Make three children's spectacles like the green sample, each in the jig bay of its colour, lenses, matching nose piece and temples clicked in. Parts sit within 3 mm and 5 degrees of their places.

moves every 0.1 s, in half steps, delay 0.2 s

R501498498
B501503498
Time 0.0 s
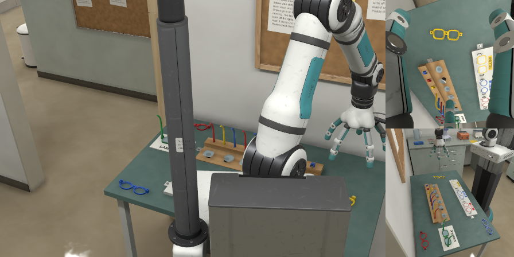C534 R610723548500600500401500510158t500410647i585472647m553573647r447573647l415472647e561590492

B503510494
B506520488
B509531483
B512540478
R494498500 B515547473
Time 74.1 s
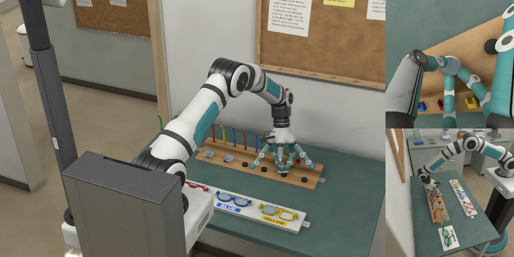C534 R567781600501591458528540587023t500481645i605466636m513516646r488515646l393465634e515666560

R493478481t500508496
R496490491
hold
hold
R490494477504502501500
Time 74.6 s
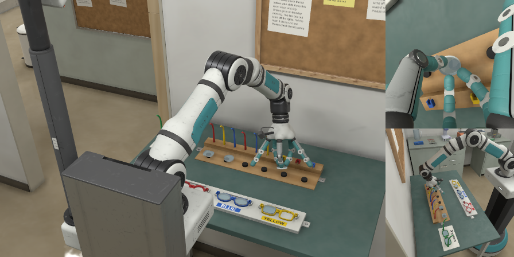C534 R565775597501591458528540587023t500481645i600467640m513516646r488515646l399467639e513660557

R476492452508504500500
R462492428511504497500
R447496411515506498500
R423496423517506498500
R402496447519506499500
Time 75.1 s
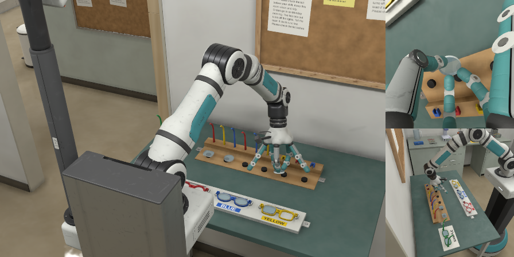C534 R560774588501593463531535588023t500481645i600467640m513516646r488515646l399467640e511650551

R389498472519508499500
R385498490516508500500
R383498497516506500500
R384498500516506500500
R382498499516506500500
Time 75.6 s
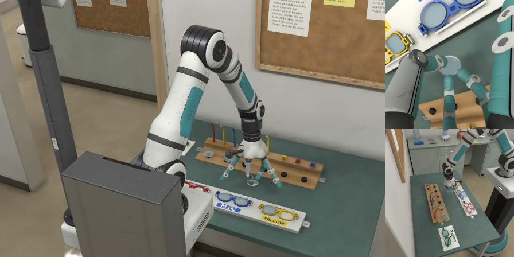C534 R534774576501598479537519591023t500481645i599467640m513516646r488515646l399467640e497631539

R382498499516508502500
R386500500518508503500
R394502501516506502500
R421510500512504501500
R455516498508502502500
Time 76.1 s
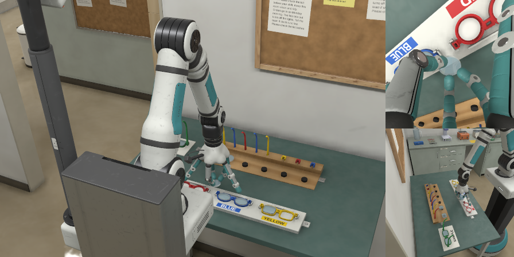C534 R498774577501600497544503590023t500481645i599467640m513516646r488515646l399467640e479622532

R482512499
R496504499
hold
hold
R501504498502500501500
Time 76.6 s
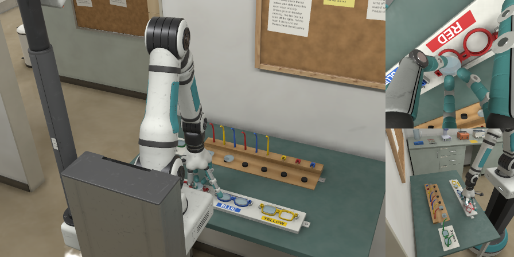C534 R489777577501600501545499589023t500481645i599467640m513516646r488515646l399467640e477623533

R501510496
R501510496
R501508498
R501510498
R501512498
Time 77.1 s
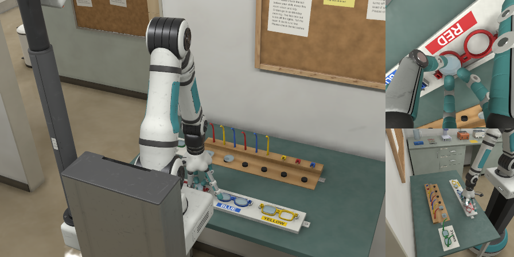C534 R489779577500600502545498589023t500481645i599467640m513516646r488515646l399467640e477624535

R501512498
R501514498
hold
hold
R501504498
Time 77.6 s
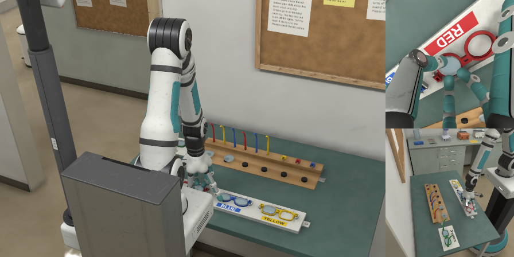C534 R489781577500600502545498589023t500481645i599467640m512515646r488515646l399467640e478625537

R501498498
R501492498
R501488498
hold
hold
hold
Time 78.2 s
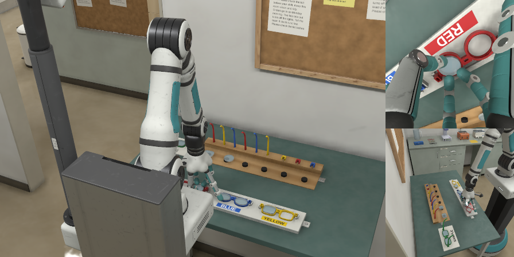C534 R489779577500600502545498589023t500481645i599467640m512515646r488515646l399467640e477624535

R501502498
R501506498t500508496l501500500
Rt500504497i503499497m497496497r503497497l498499498
Rt500497500i505499497m501502499r499503499l494498495
Rt500492501i510497492m504506500r496507500l490497492
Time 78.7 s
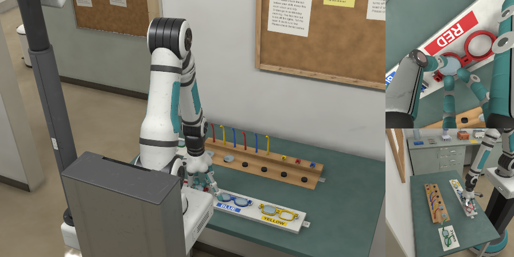C534 R489780577500600502545498589023t500481645i600467640m512516646r488515646l400467640e478624536

Rt500491502m505507501r496507501l490497491
Rt500494501i506498495m504506501l492498493
Ri506498495
hold
hold
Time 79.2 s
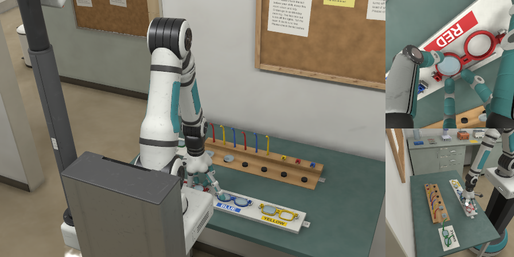C534 R489780577500600502545498589040t500472646i611464631m517522646r484522646l388464629e478624536

hold
hold
R501498496
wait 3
R502486507t500498500m501501500r499502500
R504472522502500499500
R510472555505502497500
R513480584507504498500
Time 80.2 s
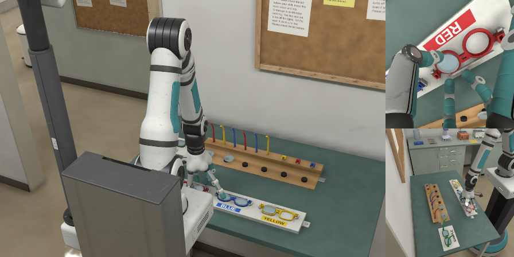C534 R489777579501600502545497589042t500471646i611464631m517523646r483523646l387464629e477623534

R515490599509504496500
R516494602509504496500
R514496601509504496500
R514498601509504496500
R518500594509504496500
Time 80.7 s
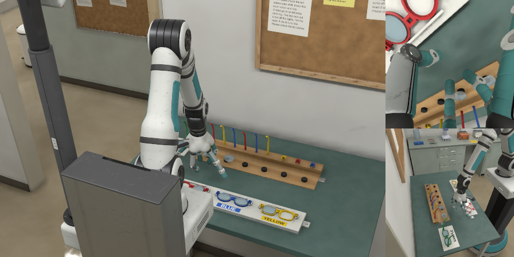C534 R493775607504599509548490587044t500470646i611464631m518524646r483524646l387464629e477629544

R519502584507504498500
R517506560504502499500
R513508537
R508504515
hold
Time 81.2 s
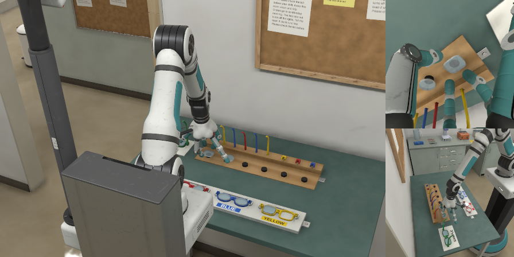C534 R497776626506599513550485585044t500470646i611464631m518524646r483524646l387464629e479636553

hold
hold
R507510506498494501500t500501500m499499500r501499500
R511522513494488500500t500503499i501500499r501498499l501500501
R510526511494490500500t500501500i502500498m499500500r500499500l500499500
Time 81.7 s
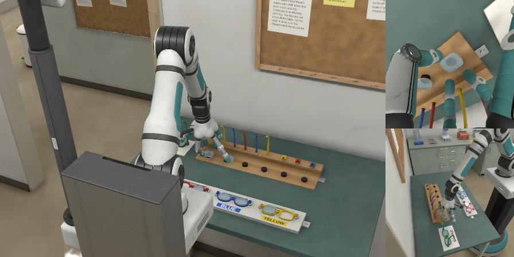C534 R498777628506599513549486586043t500470646i611464631m518524646r483524646l387464629e480638555

R505518505495496503500t500502499i501500499m499499499r501499499l500500501
R504506501488498505500t500499501i503499497m500500501r500500501
R504498501481500507500m500500501
R502496501488500507500l500500499
hold
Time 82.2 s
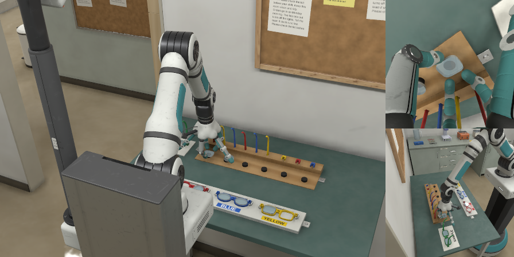C534 R499782630502600502545497589041t500471647i611464631m517523647r483523647l389464631e482644561

Rl497499497
R501496498500500500500l498499498
Rt500504500i501499499m497496500r502497500l497499497
Rt500506500m496495500r503496500
Rt500506500m496495500r503495500
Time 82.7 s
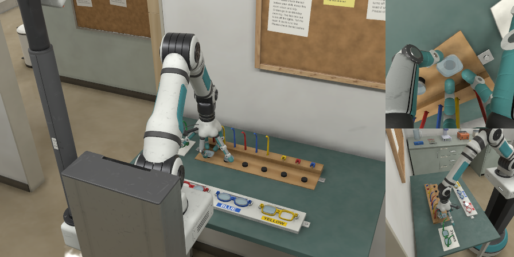C534 R499781630500600501545499590040t500472647i612464630m516522647r483523647l390464632e482645561

Rt500506500i501500499m496495500r504495500
Rt500506500m496495500r504495500
Rt500501499m499498499r504495499
Rr504495499
Rt500502499m498497498r502498499
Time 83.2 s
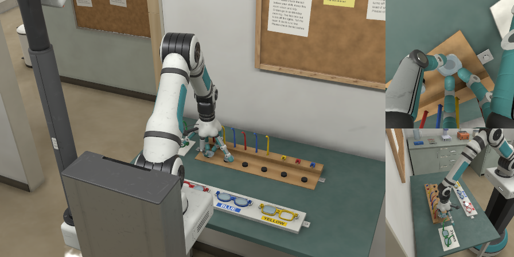C534 R499781631500600501545499589025t500480647i611464631m512517648r488517647l390464632e482645561

Rt500507498i501500499m496494498r503496498l498499498
Rt500510496i498501502m494492496r504494496l501500501
Rt500512495i494502505m493491495r506492495l505501504
Ri493502506l506502505
R500496494505500497500i493502505l507502505
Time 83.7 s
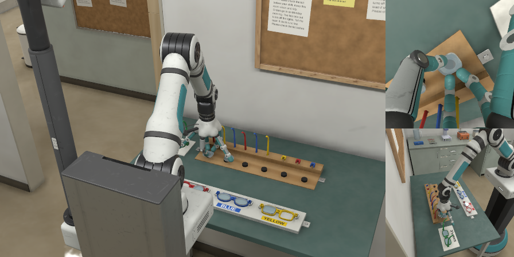C534 R499781630500600501545499590022t500481647i609465633m511516647r489515647l392465633e482645561

R497486489515500492500i494502505l506502504
R494478484517500492500l505502504
R491474479509500496500i495502503l506502504
R494480484i497501502
R498490491i498501501l502501501
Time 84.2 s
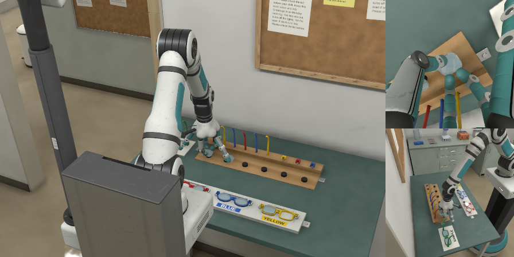C534 R498777628505599510544489589022t500481647i600468640m511516647r489515647l401467640e480639556

Ri497501502l502501501
hold
Ri497501502l503501501
R508496486
R523490467l503501501
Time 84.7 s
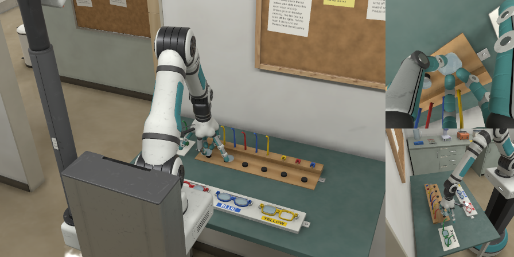C534 R498776627505599510544489589022t500481647i596469643m511516647r489515647l405469642e480638555

R543486441499500502500l504501502
R562488417498500501500
R572492403498500501500
R573496399498500501500
R573498397496500501500
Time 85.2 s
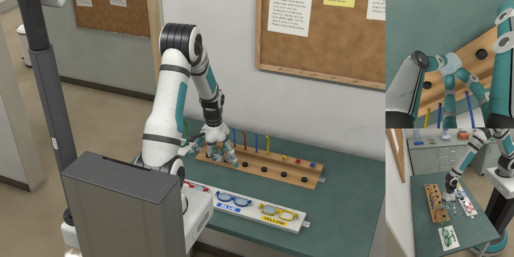C534 R509774612504600509544490589022t500481647i594470643m511516647r489515647l410471645e484633548

R575498398496500501500
R575498400496500501500
R575500400
R575500400496500499500
R573500399496500501500
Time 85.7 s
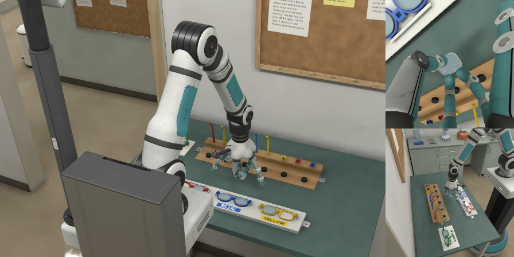C534 R531774582502600506544494589022t500481647i594470643m511516647r489515647l411471645e495627533

R573498399496500501500
R575498400496500501500
R575500400496500501500
R574502402494500498500
R559508419
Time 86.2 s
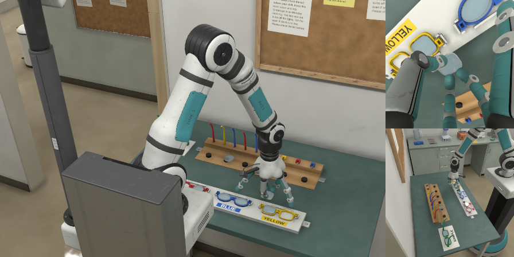C534 R552774554500600503544497590022t500481647i594470643m511516647r489515647l411471645e505627521

R537516448
R519516474498500499500
hold
R501500498498500499500
hold
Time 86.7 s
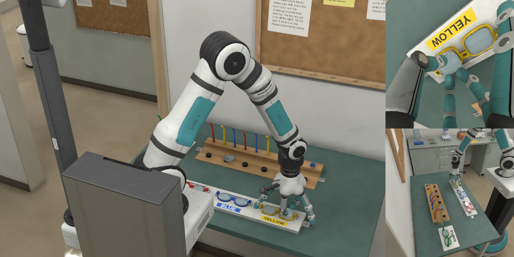C534 R562777542501600502544498590022t500481647i594470643m511516647r489515647l411471645e511629517

hold
hold
R498500499
hold
R496498499
hold
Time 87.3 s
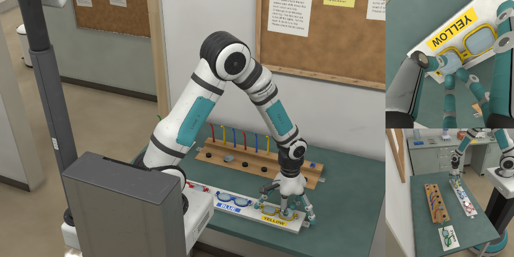C534 R562778542501600501544499590022t500481647i594470643m511516647r489515647l411471645e511629517

R498498499
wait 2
R501504498
R501508498
R501508498
R498508499
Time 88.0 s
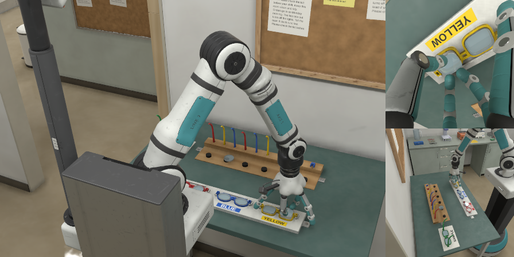C534 R561778542501600501544499590022t500481647i594470643m511516647r489515647l411471645e512629517

R498510499
R499512498
R499514498
R499518498
hold
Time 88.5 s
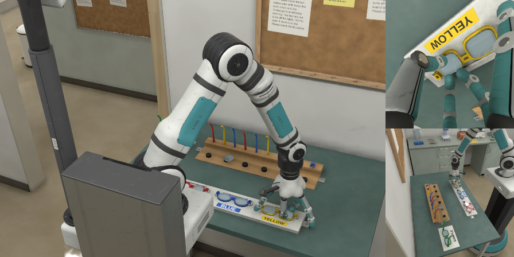C534 R561780542501600501544499590022t500481647i594470643m511516647r489515647l411471645e513631518

hold
R498510499
R498502499
R498496499
R498492499
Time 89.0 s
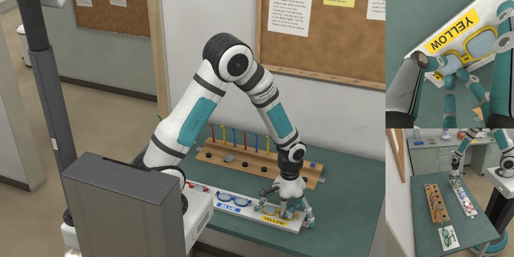C534 R561780542501600501544499590023t500481647i594470643m511516647r489516647l411471645e513631518

hold
hold
hold
R501502498
R501506498t500511494i501500499
Rt500507496i505498496m496493496r504495496l494498497
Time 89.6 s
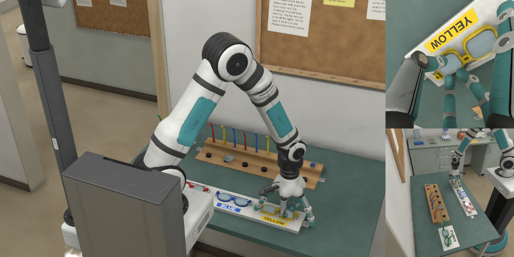C534 R561780542501600501544499590022t500481647i594470643m511516647r489516647l411471645e513630518

R498500499t500500498i513496491m501499498r500500498l487496492
Rt500495499i515495489m503503499r497504499l482494489
Rt500495500i512496491m504504500r496504500l484495489
Rt500495501i508497493l488496491
Rt500498501
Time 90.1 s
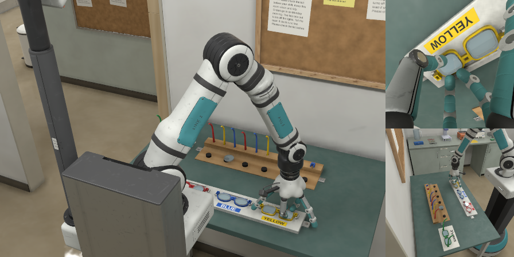C534 R561780542501600501544499590024t500480646i605466636m511516646r489516646l399467639e513631518

Rr500501500l497499497
hold
Rl498499498
Rl497499497
R498496501t500499500m501501500r499501500
R491484512l499500499
R478472527l499500499
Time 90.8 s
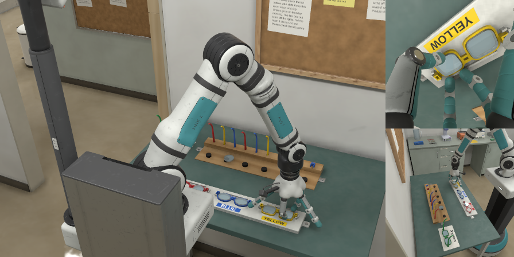C534 R561780542501600501544499590033t500475647i613463629m515520647r486520646l388463630e513631518

R458470557
R440478585
R430486597
R430490597499500502500
R430490597
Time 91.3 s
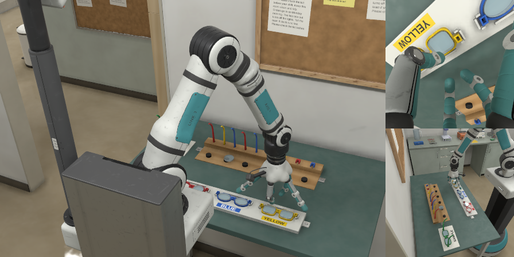C534 R549774560501600500544499590036t500474647i613463629m515521647r485521646l389464631e503627525

R430492597
R430492597
R432492598
R432492598
R432492598501500502500
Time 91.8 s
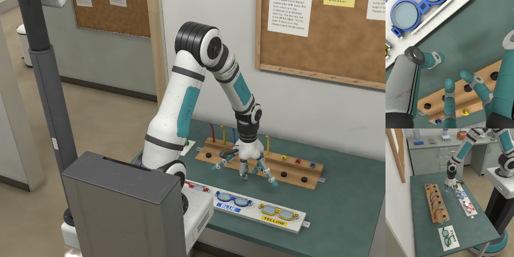C534 R529772587501600500544500590036t500474647i613463629m515521647r485521646l389464631e494629536

R437494597
R448496594
R474502572
R500508546
R507506521
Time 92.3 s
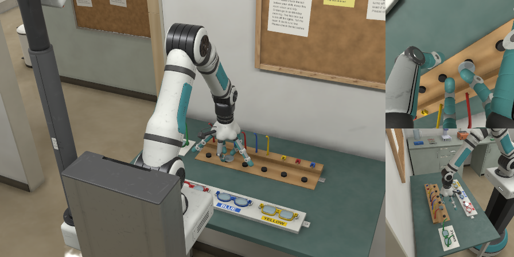C534 R514772613501600499544500590036t500474647i613463629m515521647r485521646l389464631e488634548

hold
hold
hold
hold
R503498497
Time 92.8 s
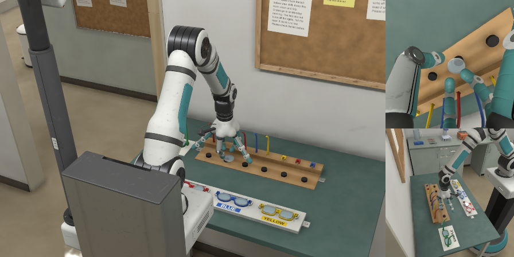C534 R515772616500600500544500590036t500474647i613463629m515521647r485521646l389464631e488636550

R505498497
hold
hold
hold
R504506501509500496500t500497500m502503500r498503500
R505516505517500492500t500496500
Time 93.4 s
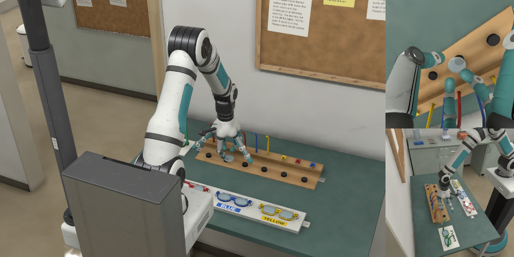C534 R516772616500600500544500590036t500474647i613463629m515521647r485521646l389464631e489636550

R505518505519500491500m502503500r498503500
R505514505517500492500
R503508503510500494500
R502502499
hold
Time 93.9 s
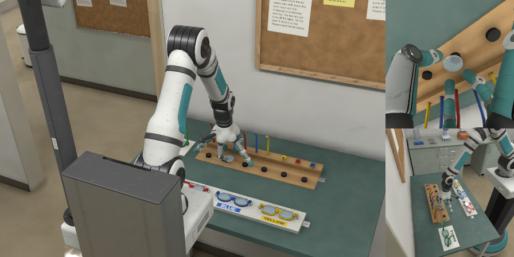C534 R517777618507599514544485589043t500470647i613463629m518524647r483524646l389464631e488636550

hold
R505510505
R509524513
R507526512
R505520505499502502500
R505506505485502508500
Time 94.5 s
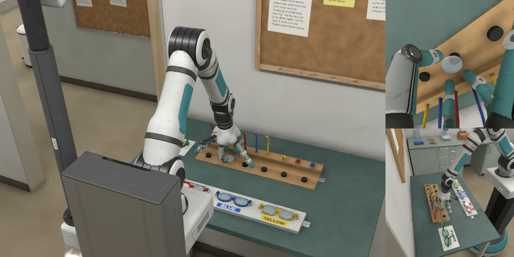C534 R518779620507599514544484589044t500470647i613463629m518524647r483524646l389464631e489638552

R505496503474500514500
R503492503480498511500
Rt500502500m499498500r501499500
Rt500506500m497495500r503496500
hold
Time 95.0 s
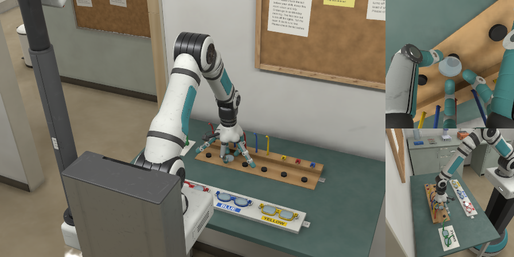C534 R519782621500600500544500590044t500470647i613463629m518524647r483524646l389464631e492644557

Rt500506500m496495500r503496500
Rt500506500m496495500r503496500
Rt500506500m496495500r503496500
Rt500501499m499499499r503496500
Rr503496500
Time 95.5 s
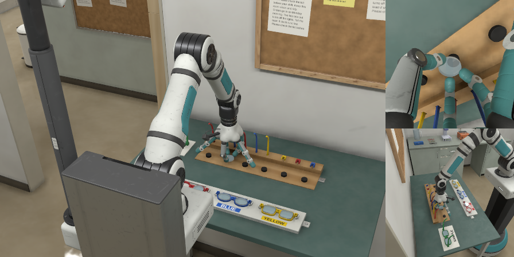C534 R519781621499600500544500590029t500478647i613463629m514518648r486519647l389464631e492644557

Rr503496500
Rt500501500m499498499r501499499
Rt500506498i499501501m496495498r503496497l500500499
Rt500509496i495502504m494493496r505493495l503501502
R499498496502500499500t500509495i493502506m494493496r505492495l506502505
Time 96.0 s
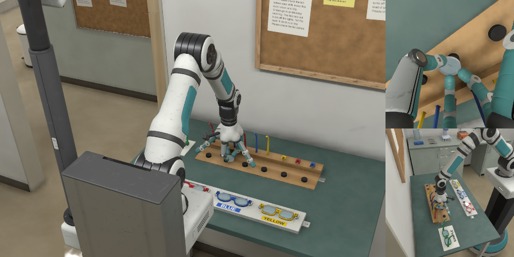C534 R519781621500600500544500590025t500480646i613463629m513517646r488516647l389464631e492644557

R496490491517502492500i494502505l505502504
R495480486526502486500i494502505l504501503
R493474481519500491500i494502505
R491476479i494502504
R495486486502500499500i494502504l499500500
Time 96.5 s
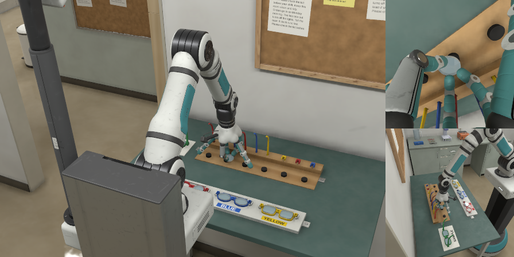C534 R518779620505599511545488589023t500481646i605466636m512516646r488516647l399467639e490639553

R500494494
Ri495502503
Rl501500501
R497496495i496501502l503501502
R485494486498500501500i497501502
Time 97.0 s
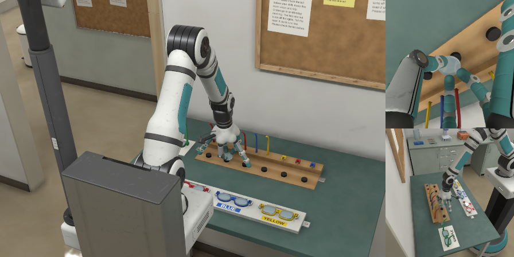C534 R517776618507599514544484588023t500481646i596469642m512516646r488516647l400468640e488635549

R470490471i497501502l501500500
R448486453496500501500
R430488438493500502500i499500500l501500500
R421492433491500502500l504501502
R419496431491500502500
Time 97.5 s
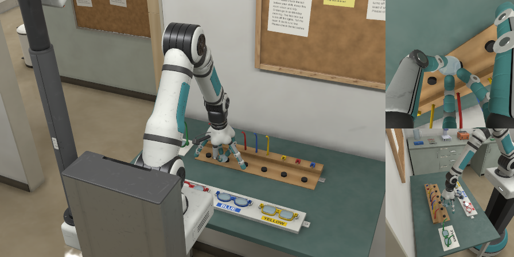C534 R510775612506599512545486589023t500481646i592470644m512516646r488516647l403468641e485632546

R419498431491500504500i498500500l505502502
R421500431493500504500
R423502432493500504500i498501501l504501502
R430504438493500504500
R451510458495500503500
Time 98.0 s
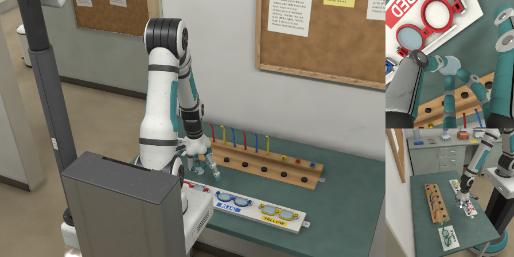C534 R488774593505600505545494589023t500481646i590470644m512516646r488516647l409470644e474625537

R475516477
R492512490498500501500
hold
R501498498
hold
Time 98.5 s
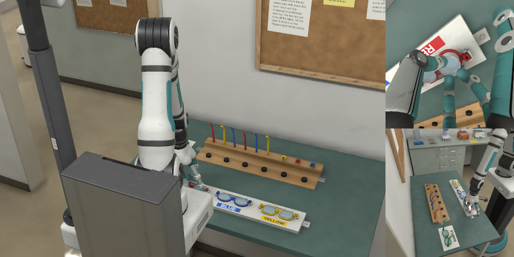C534 R476777583503600501545498589023t500481646i590471645m512516646r488516647l411471645e470624536

hold
hold
R501504498500498500500
R501510498
R502510499500498500500
R502508499
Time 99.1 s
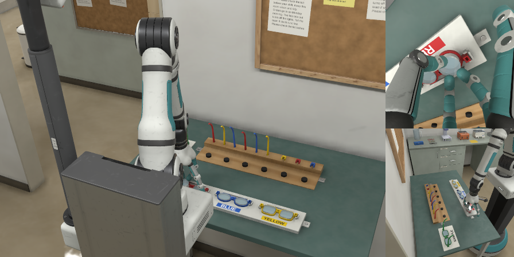C534 R476778583503600500544498590023t500481646i589471645m512516646r488516647l411471645e470624537

R501510498
R501512498
R501512498
R501514498
hold
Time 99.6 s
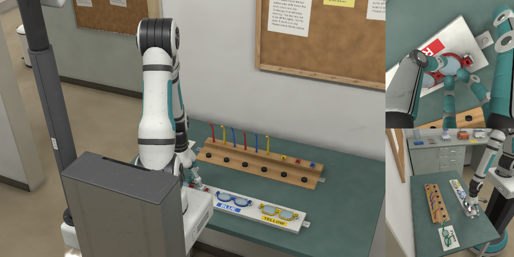C534 R476780583503600500543498590023t500481646i589471645m512516646r488516646l411471645e470625540

R501510496
R501504496
R501496496
R501492496
R501488496t500508497i499500500m496494497r505494496
Rt500506498m497495498r504495497
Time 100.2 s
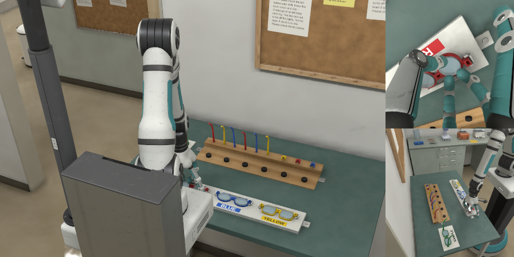C534 R476780583503600500543498590023t500481645i589471645m511516646r488516646l411471645e470626540

hold
R501498498
hold
hold
R501502498
